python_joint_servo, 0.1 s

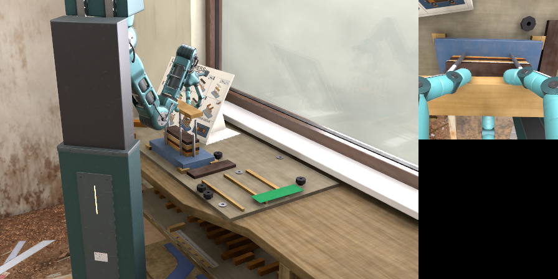R joints 29 20 127 30 -111 154, 438 -142 226, 4 -1 -100, -96 -28 -3, 61, tips 0 -33 151, 27 15 151, -45 26 153. Torso joints 709. Base. Camera -1611 -698 926, 91 21 -37, 22 -97 0
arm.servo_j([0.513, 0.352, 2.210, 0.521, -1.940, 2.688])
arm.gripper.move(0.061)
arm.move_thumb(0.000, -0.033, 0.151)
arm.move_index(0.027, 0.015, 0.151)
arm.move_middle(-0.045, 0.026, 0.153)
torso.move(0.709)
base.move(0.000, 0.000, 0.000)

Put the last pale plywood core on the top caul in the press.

arm.servo_j([0.490, 0.303, 2.246, 0.508, -1.936, 2.703])
arm.gripper.move(0.046)
arm.move_thumb(0.000, -0.029, 0.150)
arm.move_index(0.018, 0.010, 0.148)
arm.move_middle(-0.029, 0.017, 0.150)
